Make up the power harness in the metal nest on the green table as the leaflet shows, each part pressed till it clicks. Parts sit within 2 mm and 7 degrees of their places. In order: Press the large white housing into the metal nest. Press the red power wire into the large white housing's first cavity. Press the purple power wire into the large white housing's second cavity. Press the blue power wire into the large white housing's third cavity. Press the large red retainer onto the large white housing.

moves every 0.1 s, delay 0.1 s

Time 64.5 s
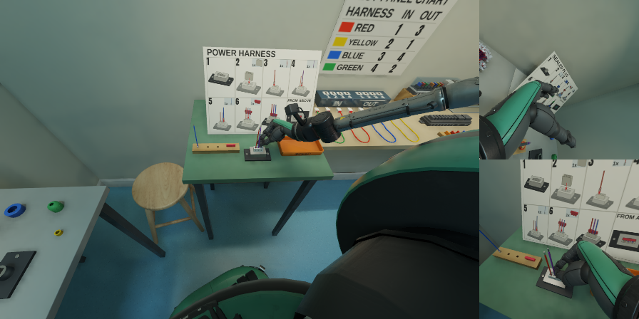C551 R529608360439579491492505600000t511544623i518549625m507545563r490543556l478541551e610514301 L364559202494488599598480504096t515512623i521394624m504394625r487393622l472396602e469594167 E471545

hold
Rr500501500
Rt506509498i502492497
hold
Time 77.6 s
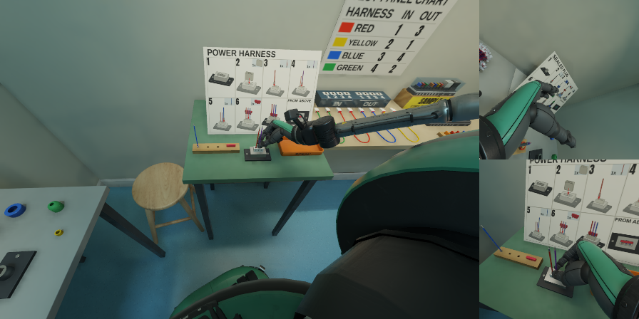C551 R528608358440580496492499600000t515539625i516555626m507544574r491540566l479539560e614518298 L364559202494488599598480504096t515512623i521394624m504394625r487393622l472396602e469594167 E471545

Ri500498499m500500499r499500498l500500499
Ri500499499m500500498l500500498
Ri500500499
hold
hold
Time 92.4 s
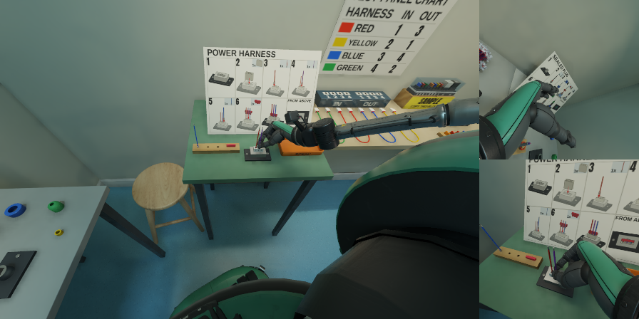C551 R528609359439579496492498600000t516539624i517552625m507545563r490543556l478542551e615521297 L364559202494488599598480504096t515512623i521394624m504394625r487393622l472396602e469594167 E471545

hold
R500503500
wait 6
R501502500t500510497i502491497
R501501500t500507498i501493498
R501500500t499505498i500495498
Rt499504499i500495498m500500501r500499501l500500501
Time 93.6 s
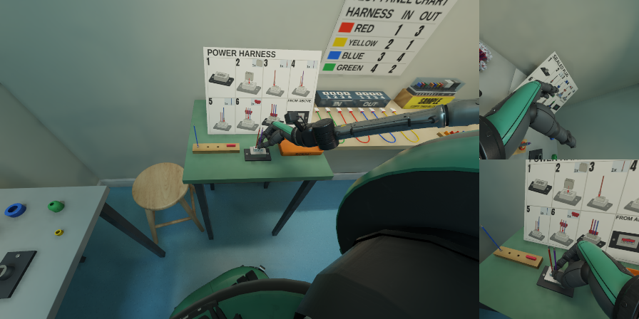C551 R528609358439579496492498600000t516539624i517552626m507545563r490543556l478542551e615521297 L364559202494488599598480504096t515512623i521394624m504394625r487393622l472396602e469594167 E471545

R501500500t499503499i500496498m500500502r500499502l500499502
Ri501497499m500499503r500499503
R501499500t500503499m500499504r500499503l501499502
R500498500l501499502
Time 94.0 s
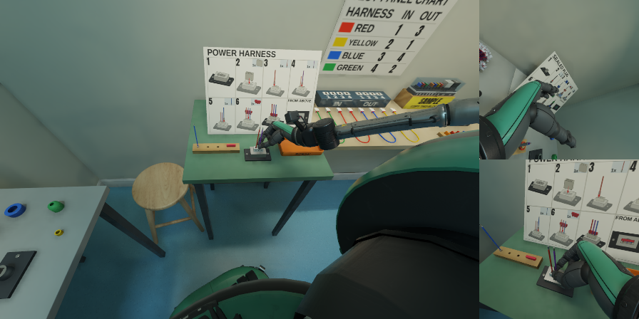C551 R529609358439579496492499600000t516538624i517553626m507544566r490542559l478541554e615520297 L364559202494488599598480504096t515512623i521394624m504394625r487393622l472396602e469594167 E471545

R500497500t500502499i500497499m500500503r500499502l501499502
R500496500t500502500r500499502
R500495500l500500501
R500496500m500500501l500500501
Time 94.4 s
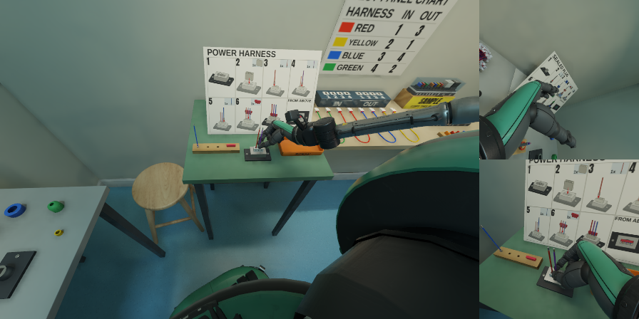C551 R529608358440580496492499600000t515538625i516553626m507544569r491541562l479540556e614519297 L364559202494488599598480504096t515512623i521394624m504394625r487393622l472396602e469594167 E471545

Rr499500501
Rm500500501l500500501
R500499500
Ri500498499
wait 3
Rt500501500i500499500
Rt500499500i500499500
Ri500501500
Rt500498500i500502500
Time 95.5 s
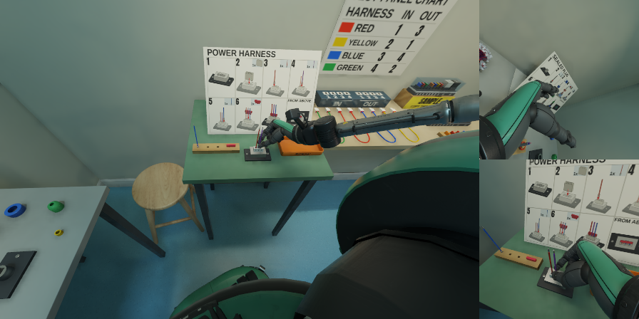C551 R528607358439580496492498600000t515537625i516554626m507544570r490541563l478540557e614519297 L364559202494488599598480504096t515512623i521394624m504394625r487393622l472396602e469594167 E471545

Rt500498500i499503500
Rt500497500i499504500
Rt500494500i499507500m500500502r500500502l500500501
Rl500500502
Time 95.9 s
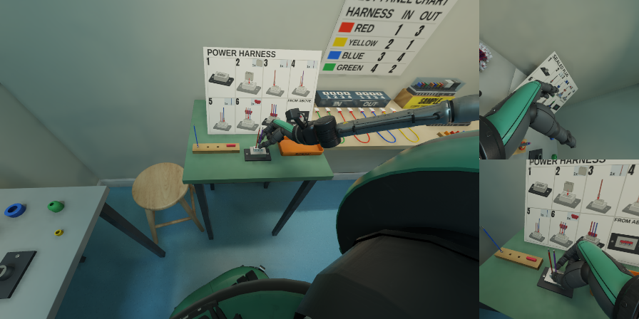C551 R528607358439580496492498600003t515533625i516559625m507544571r490541563l478540557e614519297 L364559202494488599598480504096t515512623i521394624m504394625r487393622l472396602e469594167 E471545

Rm500500502r500500502
Ri500502500m499500502r500500502
Rl501500501
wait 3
R504499499
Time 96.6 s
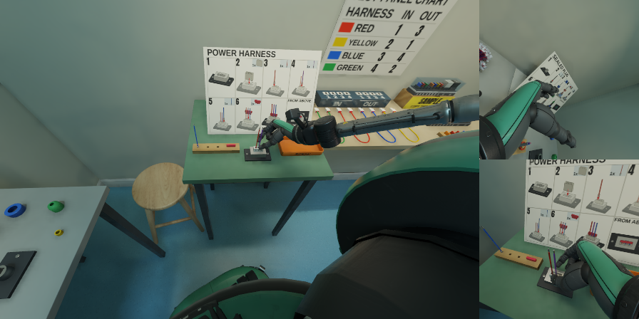C551 R528607358439580496492498600008t515530625i516563625m506544574r490541566l479540559e614519297 L364559202494488599598480504096t515512623i521394624m504394625r487393622l472396602e469594167 E471545

R508498497i499502500
R511496489
R510495479
R500495469i500501500e509495482
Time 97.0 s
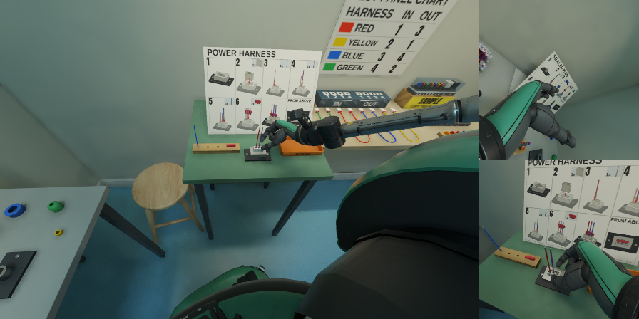C551 R532606355440580496492498600009t515530625i515564625m506544574r490541566l479540559e616516293 L364559202494488599598480504096t515512623i521394624m504394625r487393622l472396602e469594167 E471545

R486496464
R468498471
R455500483
R446501493
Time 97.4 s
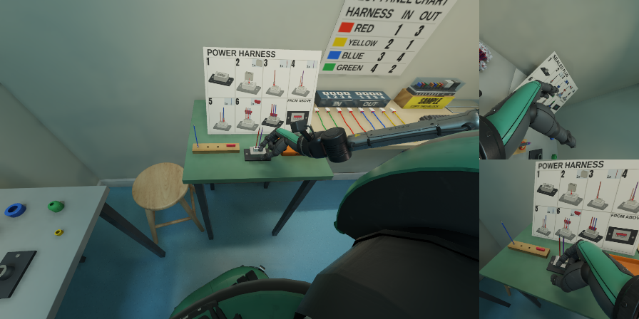C551 R524605344439580497492498600009t515530625i515564625m506544574r490541566l479540559e617520294 L364559202494487599598480504096t515512623i521394624m504394625r487393622l472396602e469594168 E471545

R444501499
R445502503500500499500
R445503505
R446503511
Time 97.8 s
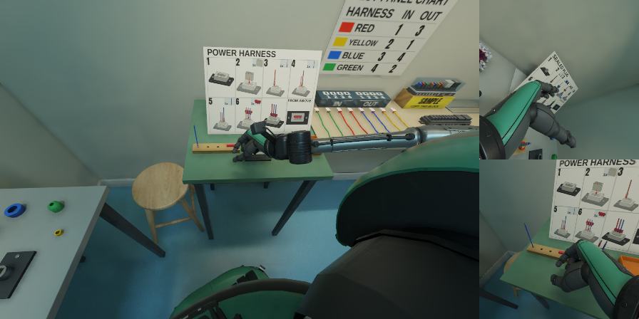C551 R502606343440580496492499600009t515530625i515564625m506544574r490541566l479540559e611550300 L364559202494488599598480504096t515512623i521394624m504394625r487393622l472396602e469594167 E471545

R449504517
R457505527500500499500
R467506532
R479505532
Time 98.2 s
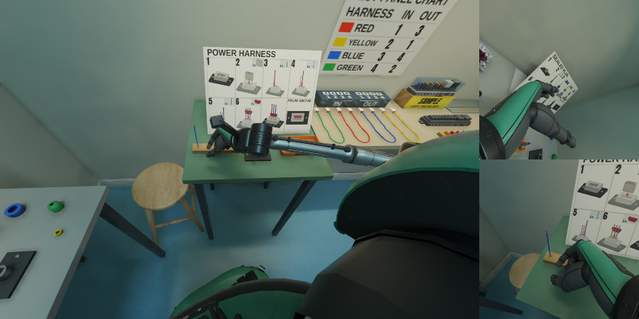C551 R482608351441581495492499600009t515530625i515564625m506544574r490541566l479540559e594569306 L364559202494488599598480504096t515512623i521394624m504394625r487393622l472396602e469594167 E471545

R487504526
R492502518
R494500511
R497500505
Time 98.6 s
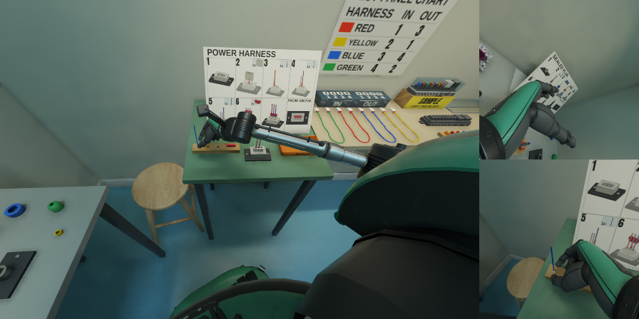C551 R477609360441581496492499600009t515530625i515564625m506544574r490541566l479540559e587572308 L364559202494488599598480504096t515512623i521394624m504394625r487393622l472396602e469594167 E471545

hold
R501500501
hold
hold
hold
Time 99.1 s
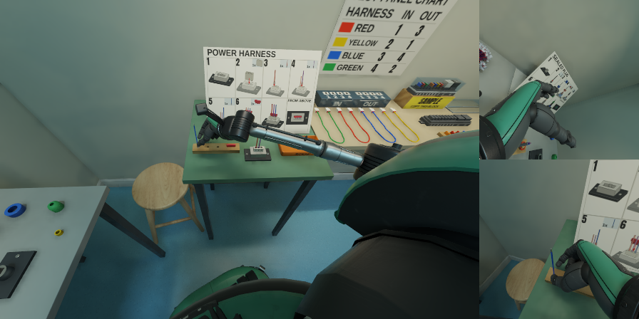C551 R476609362441580496492499600009t515530625i515564625m506544574r490541566l479540559e587572308 L364559202494488599598480504096t515512623i521394624m504394625r487393622l472396602e469594167 E471545

hold
R499500500
R498500501
R496500501
R495501502
R496501501
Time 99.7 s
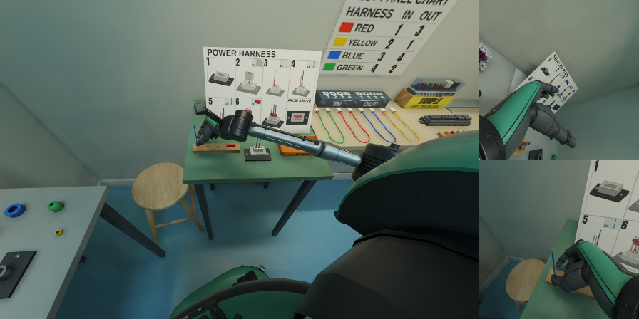C551 R475609362441580496492499600009t515530625i515564625m506544574r490541566l479540559e586573308 L364559202494488599598480504096t515512623i521394624m504394625r487393622l472396602e469594167 E471545

R497501501
hold
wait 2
Rt500507499i500495500
hold
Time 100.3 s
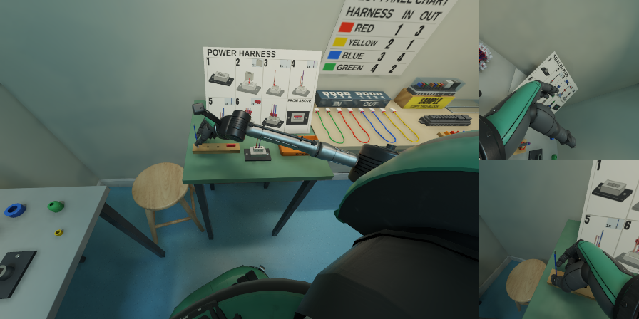C551 R474610362441580496492499600009t515530625i515564625m506544574r490541566l479540559e585573309 L364559202494488599598480504096t515512623i521394624m504394625r487393622l472396602e469594167 E471545

Rt500506500i500495500
Rt500504500i500495500
Rt500503500i500495500
Rt500504500i501495500
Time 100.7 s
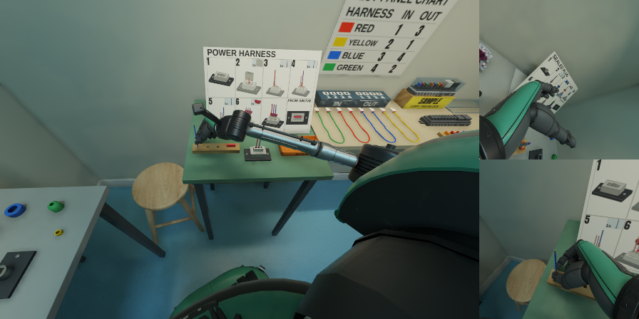C551 R474610362441580496492499600000t515537624i516557626m506544574r490541566l479540559e585573309 L364559202494488599598480504096t515512623i521394624m504394625r487393622l472396602e469594167 E471545

Rt500504500i501494500
Rt500501500i500497500
Rt500502499i500497499m500500499r500500499l500500499
Rm500500498r500500498
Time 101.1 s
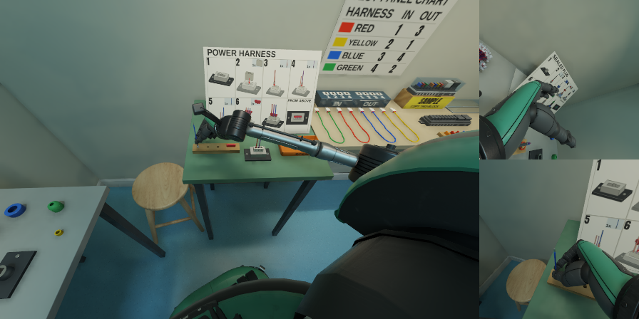C551 R474610362441580496492499600000t515539625i516554626m506544574r490541566l479540559e585573309 L364559202494488599598480504096t515512623i521394624m504394625r487393622l472396602e469594167 E471545

R500499500i500498499
R500496500l500500499
R500492500
R500488500
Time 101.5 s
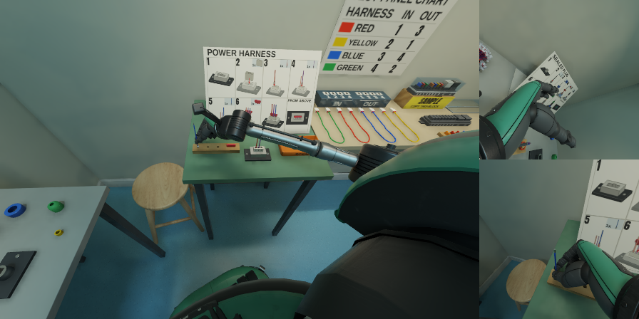C551 R474609362441580496492499600000t515539624i516554626m506544572r490540564l478540558e585573309 L364559202494488599598480504096t515512623i521394624m504394625r487393622l472396602e469594167 E471545

R500487500
R500489500
R500494500
hold
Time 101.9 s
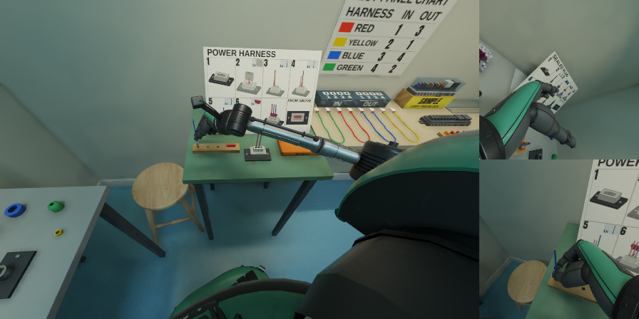C551 R474604362441580496492499600000t515539624i516554626m506544572r490540564l478540558e585572310 L364559202494488599598480504096t515512623i521394624m504394625r487393622l472396602e469594167 E471545

hold
hold
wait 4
R503498492
R508496482
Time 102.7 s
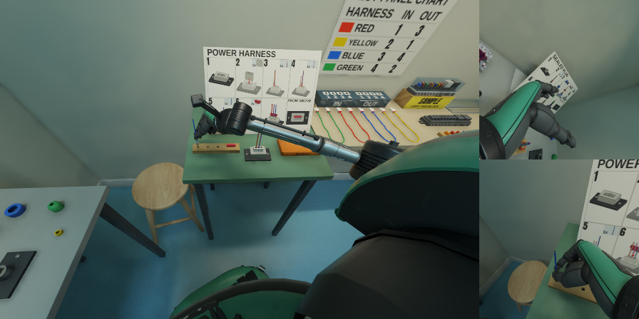C551 R475604361441580496492499600000t515539624i516554626m506544572r490540564l478540558e586572309 L364559202494488599598480504096t515512623i521394624m504394625r487393622l472396602e469594167 E471545

R518494471e525489492
R527492466e535480489
R538492468501500501500
R545492474
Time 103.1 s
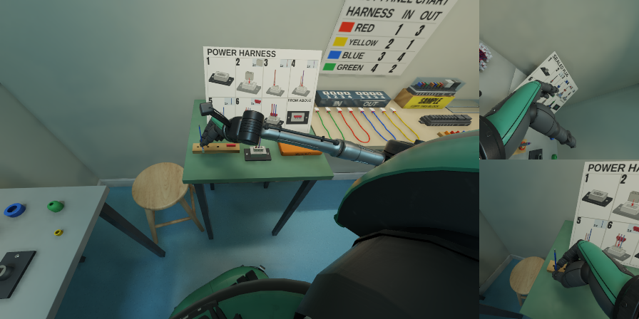C551 R485601349440580497492498600000t515539624i516554626m506544572r490540564l478540558e599564305 L364559202494488599598480503096t515512623i521394624m504394625r487393622l472396602e469594167 E471545

R550495481
R552495487500499500500
R554496493501499500500
R554496496
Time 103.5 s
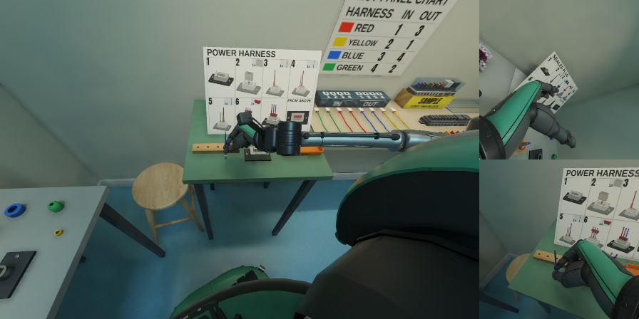C551 R506599343440580498492496600000t515539624i516554626m506544572r490540564l478540558e614535298 L364559202494488599598480503096t515512623i521394624m504394625r487393622l472396602e469594167 E471545

R554497500500499501500e506422479
R553497504e505448472
R550498511
R544499517
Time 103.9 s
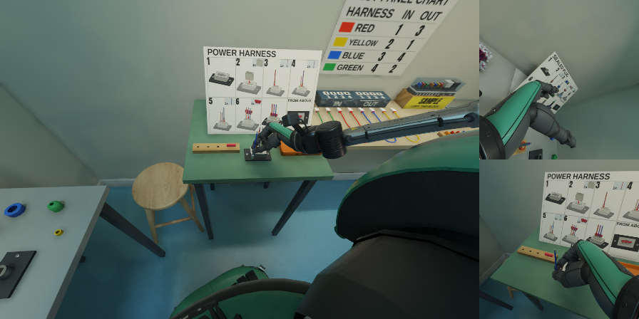C551 R527598345439579498491496600000t515539624i516554626m506544572r490540564l478540558e617511288 L364559202494488599598480504096t515512623i521394624m504394625r487393622l472396602e469594167 E471545

R531500526
R516502532
R500504528t501502499i500498499m500500499r500500499
R491504520
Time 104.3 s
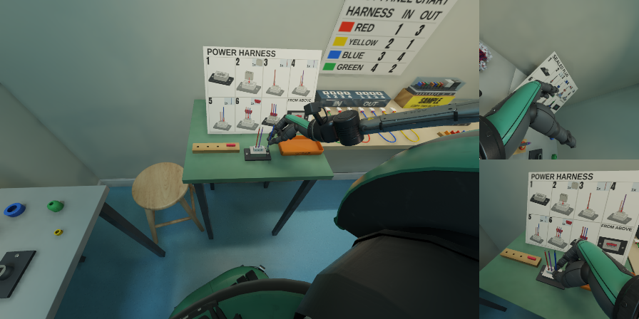C551 R535599356439579497491497600000t515539624i516554626m506544572r490540564l478540558e617512289 L364559202494488599598480504096t515512623i521394624m504394625r487393622l472396602e469594167 E471545

R489502510
R492501504
R496500501
hold
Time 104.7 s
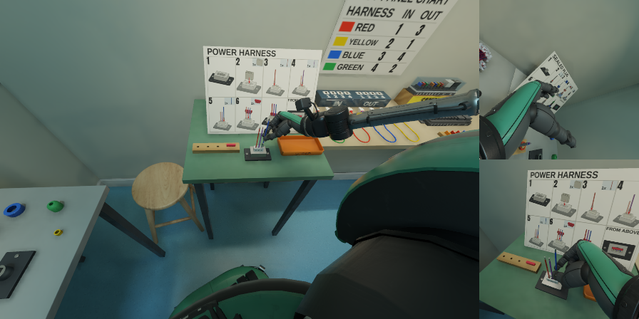C551 R531600358439579497491497600000t515539624i516554626m506544571r490540563l478540558e616513293 L364559202494488599598480504096t515512623i521394624m504394625r487393622l472396602e469594167 E471545

hold
hold
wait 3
R499500500501500500500
R499501499501500499500
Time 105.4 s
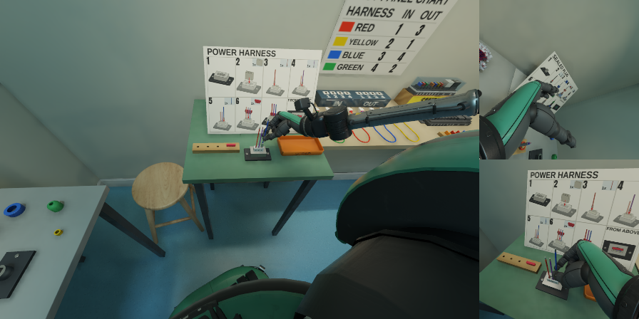C551 R531600358439579498491496600000t515539624i516554626m506544571r490540563l478540558e616513292 L364559202494488599598480504096t515512623i521394624m504394625r487393622l472396602e469594167 E471545

R499503499501500499500
R500504499
R500504500501500500500
R500504500
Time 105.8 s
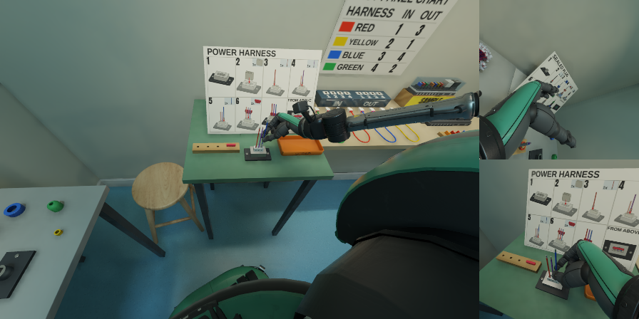C551 R531601358440580499491495599000t515539624i516554626m506544571r490540563l478540558e616515293 L364559202494488599598480504096t515512623i521394624m504394625r487393622l472396602e469594167 E471545

R500504499
R500503498
R500504499
R500505500
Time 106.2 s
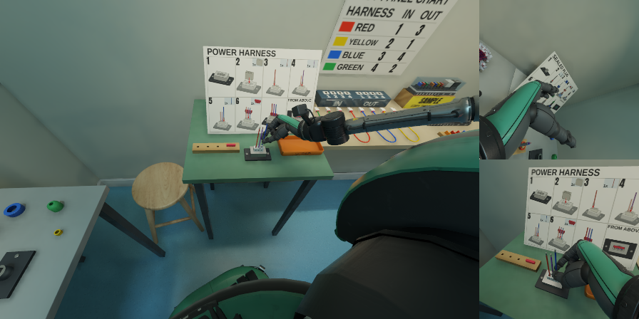C551 R531603358440580499491495599000t515539624i516554626m506544571r490540563l478540558e616516293 L364559202494488599598480504096t515512623i521394624m504394625r487393622l472396602e469594167 E471545

R500506500
R500506500
R500506500
R500504501
